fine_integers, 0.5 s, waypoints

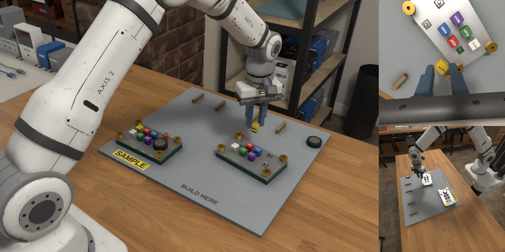R 662 -68 953, 2 -1 -100, -79 61 -2, 24. Base. Camera -94 -450 1508, 64 52 -57, 63 -78 0
66181,-6798,95341,-13743,28126,-208,2432,0,0,0

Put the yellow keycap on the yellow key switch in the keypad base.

62809,-4847,94083,-10904,29393,-107,1254,6,-1,-1
